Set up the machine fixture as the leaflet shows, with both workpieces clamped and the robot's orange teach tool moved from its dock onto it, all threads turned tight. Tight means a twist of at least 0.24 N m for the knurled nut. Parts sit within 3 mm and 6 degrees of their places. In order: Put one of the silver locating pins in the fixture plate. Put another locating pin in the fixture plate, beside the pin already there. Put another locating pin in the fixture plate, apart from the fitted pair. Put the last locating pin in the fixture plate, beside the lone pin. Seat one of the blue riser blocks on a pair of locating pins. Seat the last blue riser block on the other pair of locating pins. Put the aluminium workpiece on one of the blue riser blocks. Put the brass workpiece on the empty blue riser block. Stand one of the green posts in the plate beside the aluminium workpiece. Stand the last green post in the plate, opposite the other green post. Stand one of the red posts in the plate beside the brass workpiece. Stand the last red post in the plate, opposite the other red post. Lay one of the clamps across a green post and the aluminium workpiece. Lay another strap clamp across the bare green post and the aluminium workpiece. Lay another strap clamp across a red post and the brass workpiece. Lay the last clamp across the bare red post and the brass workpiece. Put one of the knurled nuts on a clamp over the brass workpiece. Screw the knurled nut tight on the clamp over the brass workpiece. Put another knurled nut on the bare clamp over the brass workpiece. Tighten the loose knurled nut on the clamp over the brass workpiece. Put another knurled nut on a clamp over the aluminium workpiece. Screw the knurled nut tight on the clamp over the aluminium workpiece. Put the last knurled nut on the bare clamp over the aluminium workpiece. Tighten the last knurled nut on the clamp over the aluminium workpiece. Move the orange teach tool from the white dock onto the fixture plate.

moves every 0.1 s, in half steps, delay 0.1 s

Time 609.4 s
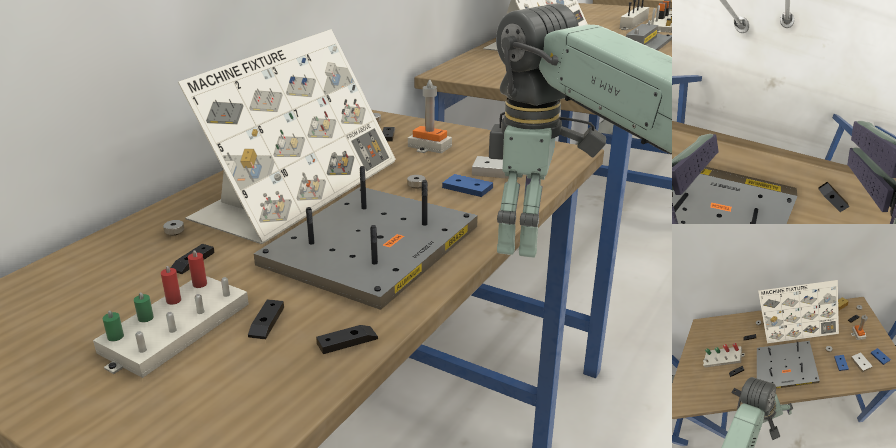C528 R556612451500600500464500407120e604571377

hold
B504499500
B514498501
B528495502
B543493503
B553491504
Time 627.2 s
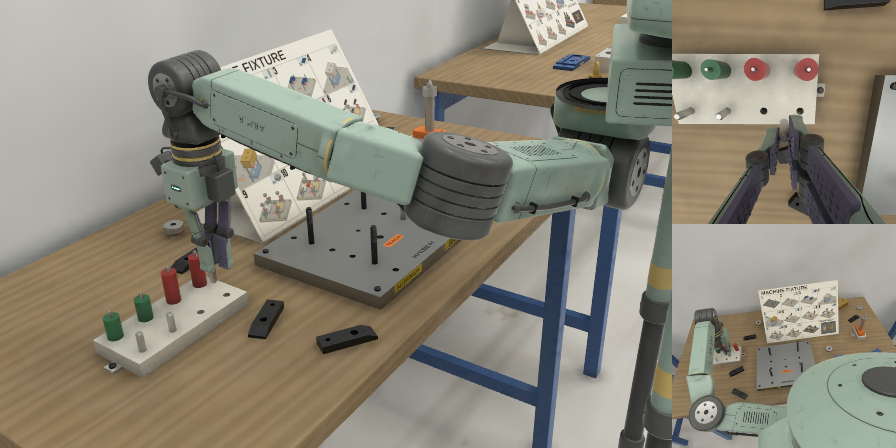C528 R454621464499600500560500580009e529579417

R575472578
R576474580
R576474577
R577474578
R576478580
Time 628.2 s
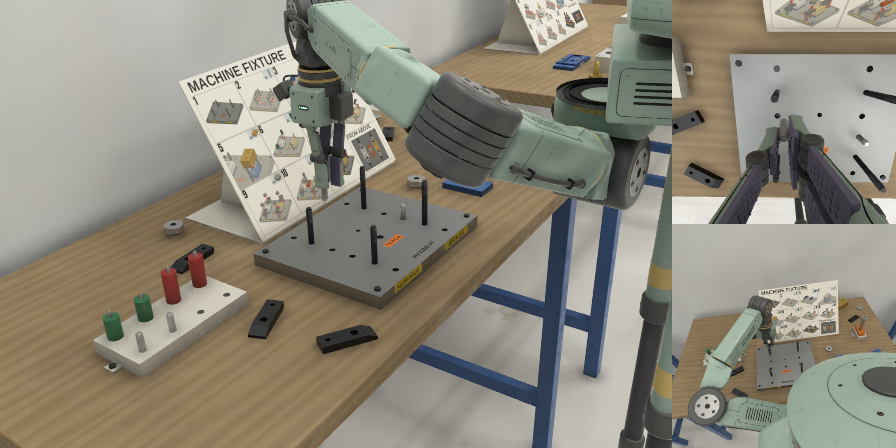C528 R496613506499600500560501580009e529566425

R572540575e451528539
R565542568e457518541
R558542561e466504543
R543542545e475504535
R528540529e474524525
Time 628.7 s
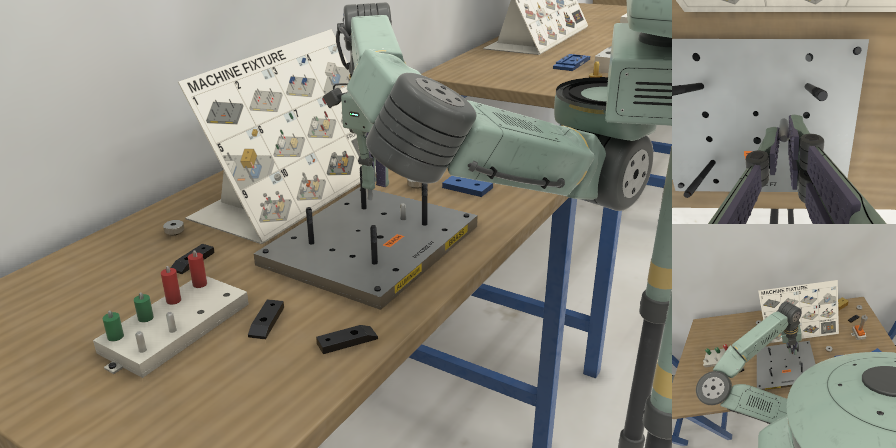C528 R512622523500600500560501580009e520569433

R515532516e476536512
R508522509e481534507
Re490520504
hold
hold
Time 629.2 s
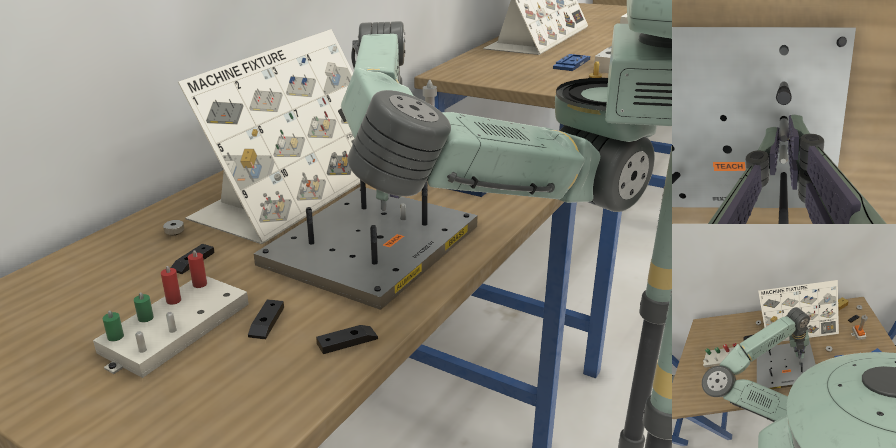C528 R516630527500600500560500580009e515575437

hold
R500502500
R500504500500498500500
R500506500
R499508499
R500510500
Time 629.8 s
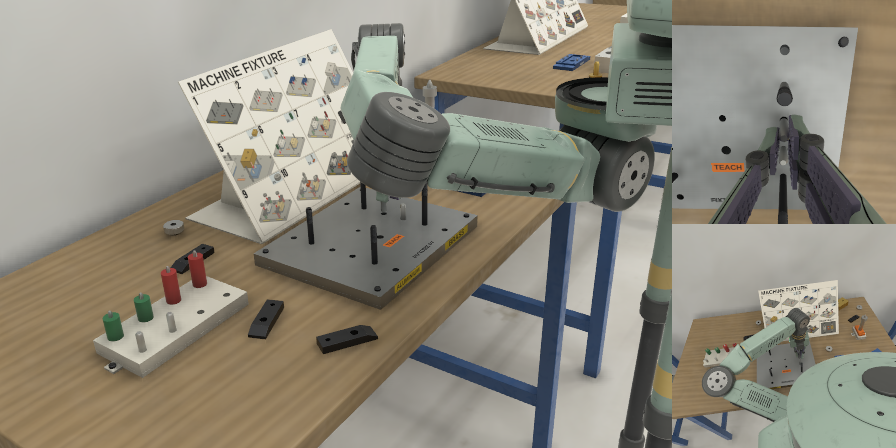C528 R516630527500600500559500580009e515575437

R500510500
R500510500
R500510500
R500510500
R500510500
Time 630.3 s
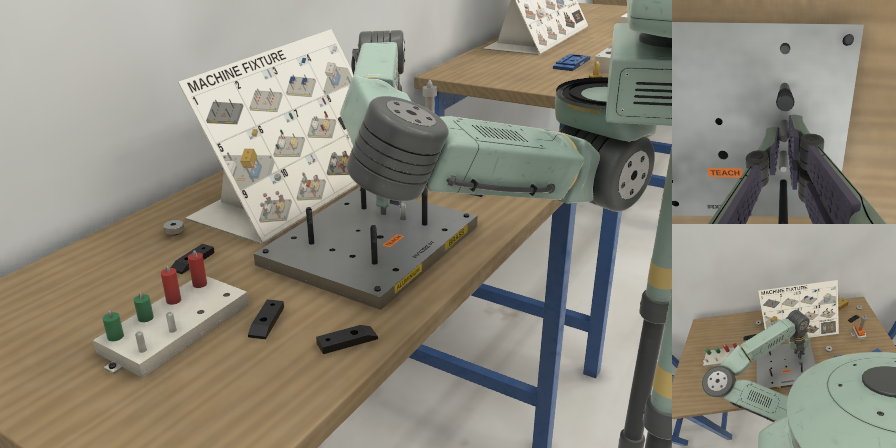C528 R516633527500600500560500580009e515576437

R500512500
R500512500
R500510500
R500500500
hold
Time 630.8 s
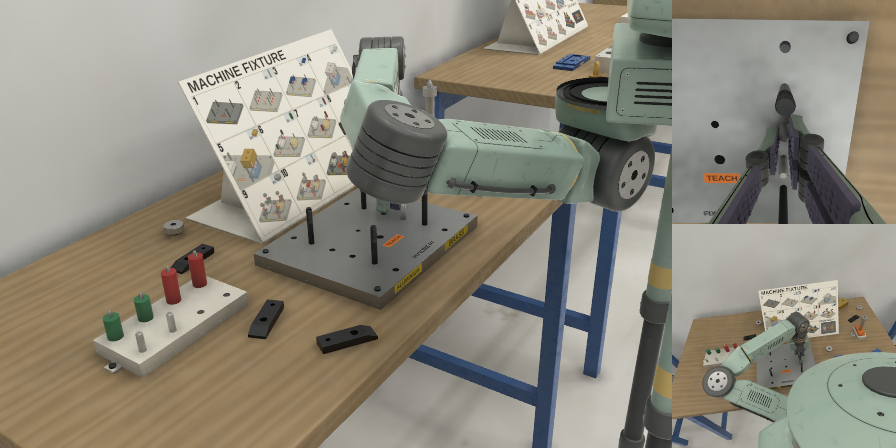C528 R516635527500600500560500580009e514577437

hold
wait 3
R500500500500500500517
hold
hold
hold
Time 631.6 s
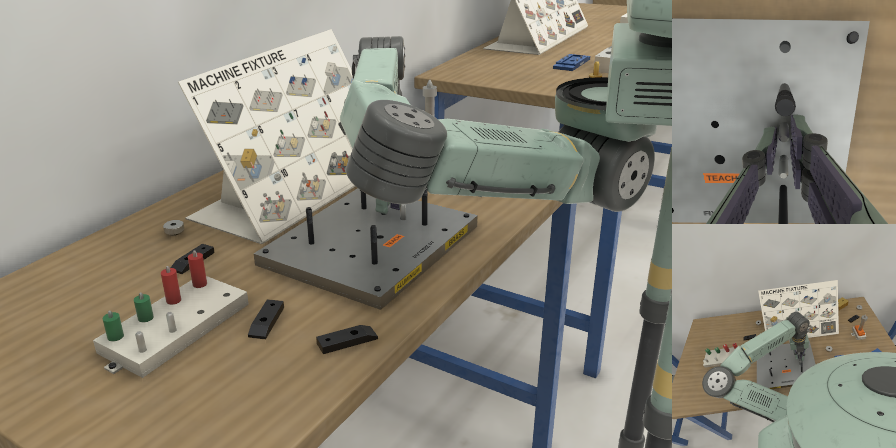C528 R516635527500600500560500580017e514577437

hold
R500494500
R500486500
R499470499
R497452497
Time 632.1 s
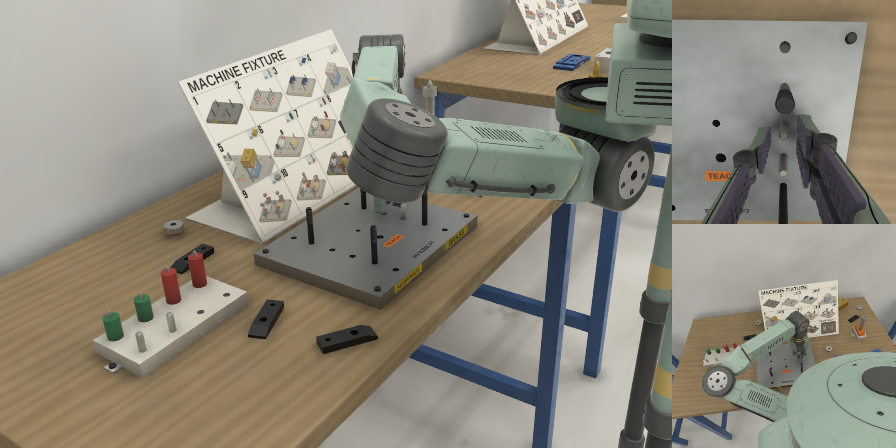C528 R516633527500600500560500580026e515576437

R489436488
R477422475
R461428457
R446444441
R432470429
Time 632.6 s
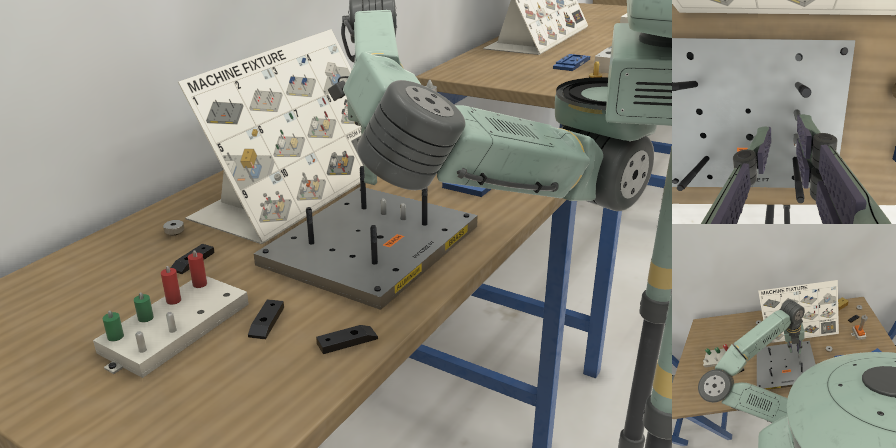C528 R511617522500600501560500580026e519572433

R425490422
R425506419
R424510420e535502461
R424512420e535494467
R425510419e525506474
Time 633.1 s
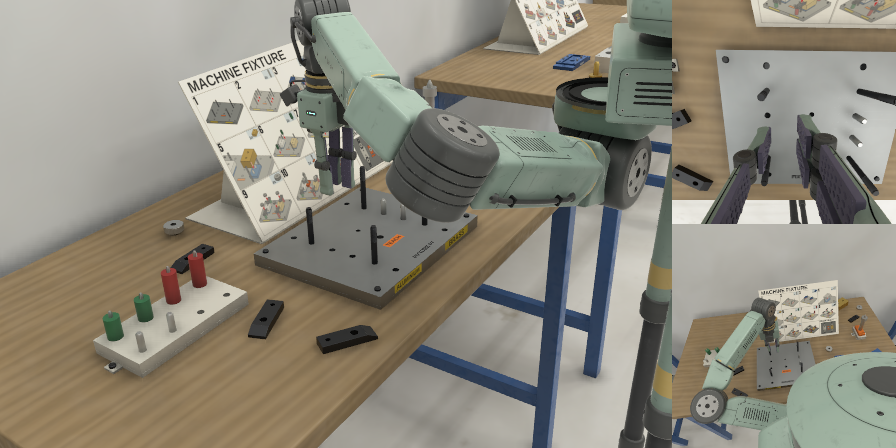C528 R491615500501600501560499580026e528575420

R425512419e515520478
R423512419e520496483
R424512420e519484491
R424510420
R423512419
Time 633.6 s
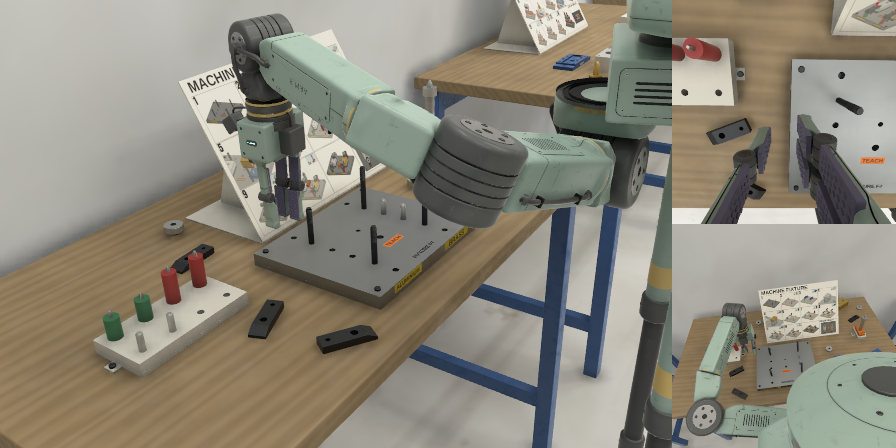C528 R473617482501600501560499580026e532576416

R421512418
R424512420
R424512420
R430512426
R435512432
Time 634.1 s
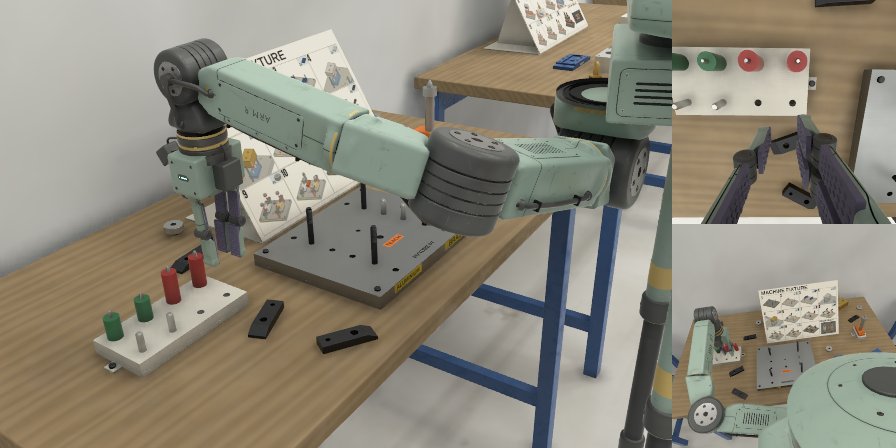C528 R453619461501600501559499580026e530579417

R445516442
R456520457
R471518472
R482514484
R492508491
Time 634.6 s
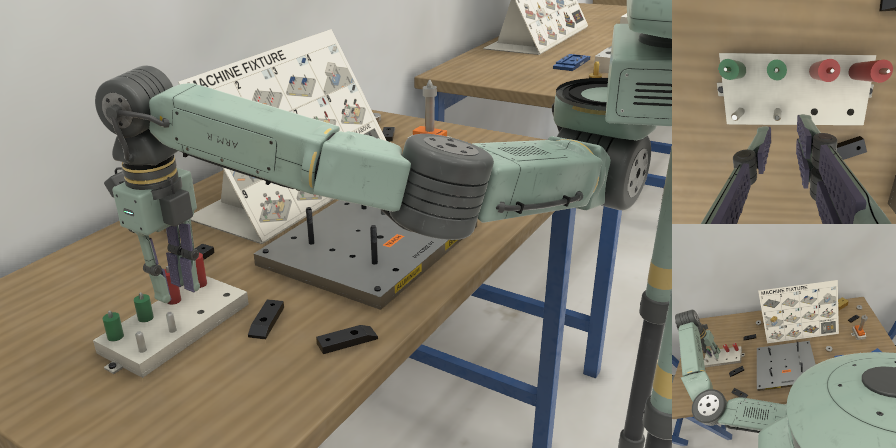C528 R441623447501600501559499580026e525582421

R497504497
hold
hold
R499506501
R499514501
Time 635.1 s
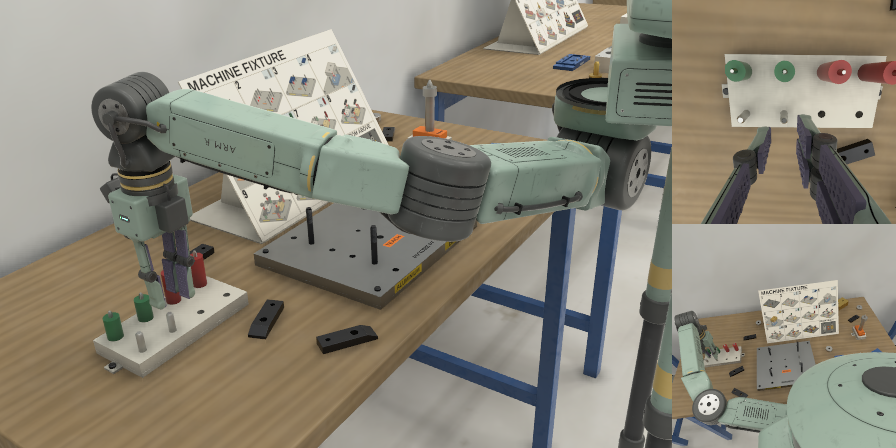C528 R440624446500600500560500580026e525582421

R499528501
R500536500
R500540500
R500534500500502500482
R500524500
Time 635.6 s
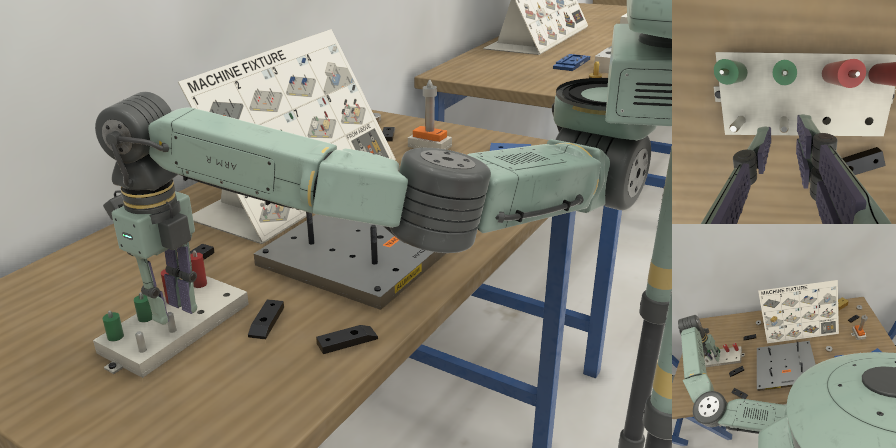C528 R440632447500600500560500580026e525586420

R500516500
hold
hold
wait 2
R500500500500500500497
hold
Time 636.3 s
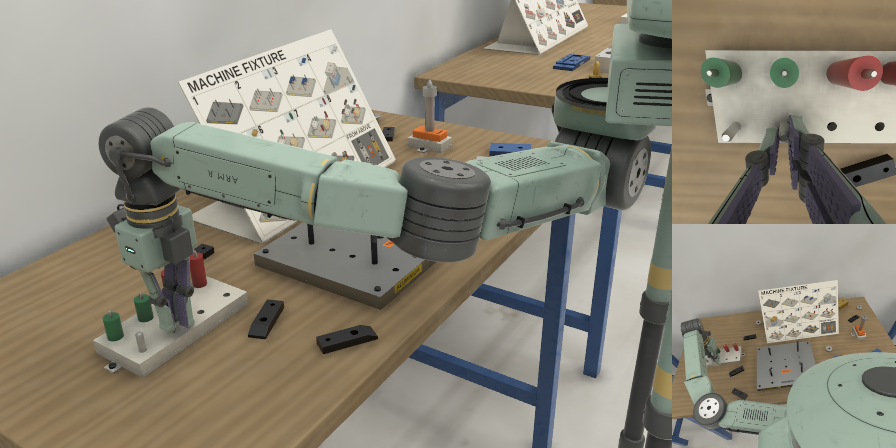C528 R440635447500600500560500580009e525587419

hold
R500492500
R501482501
R503468503
R506460506
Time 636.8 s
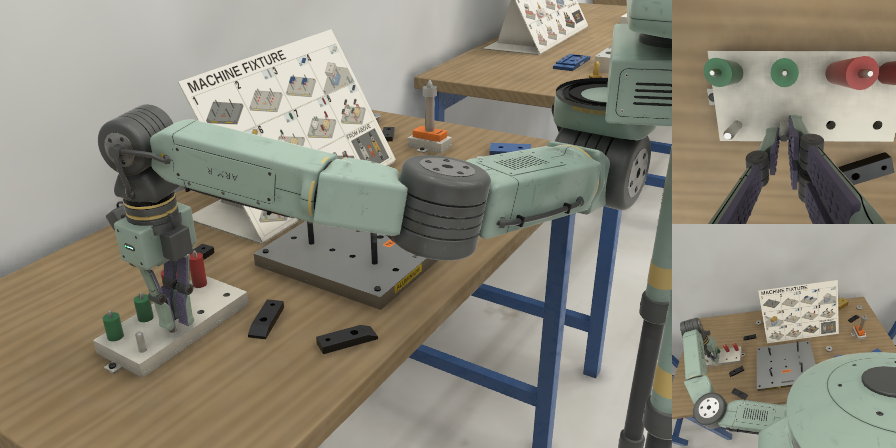C528 R440634447500600500560500580009e525586419

R518452519
R535454533
R554466551
R569478564
R578486572
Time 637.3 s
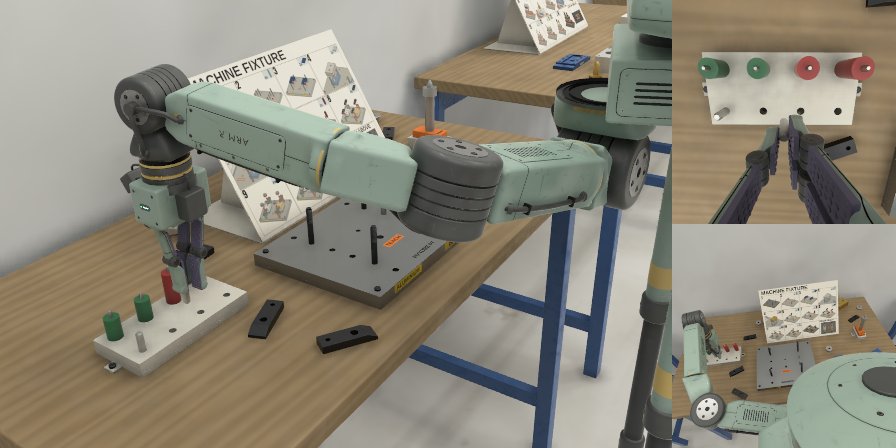C528 R448622455500600500560500580009e529580417

R579488574
R580490575
R580488575
R580488575
R582488577
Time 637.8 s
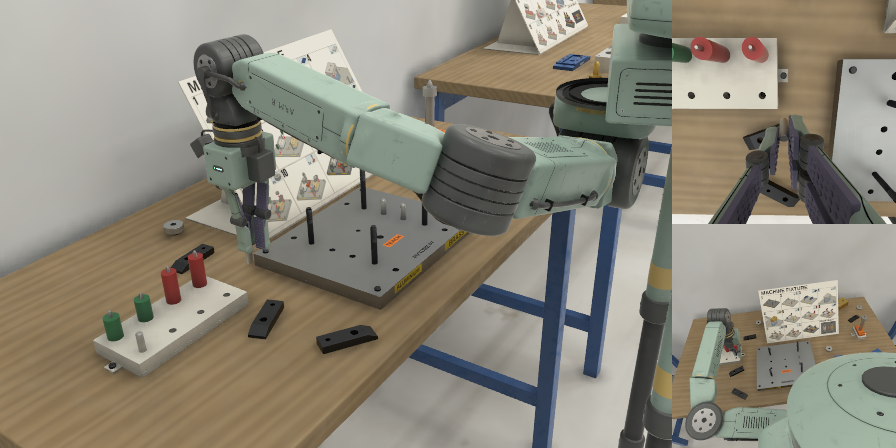C528 R467620472499600500560501580009e534577414

R580494575
R578500575
R571518568e491496508
R560536557e487508507
R539546538501498499500e489516503
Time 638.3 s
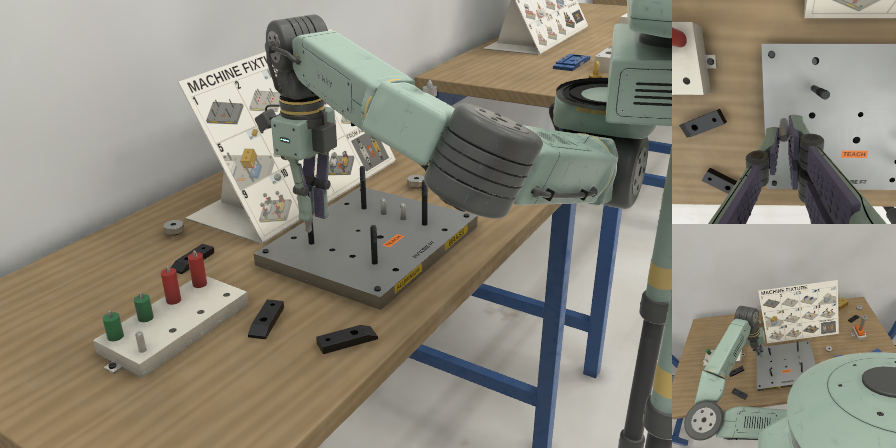C528 R487619491499600499560501580009e534573416

R522546523e490518501
R511534512
R507524507
hold
hold
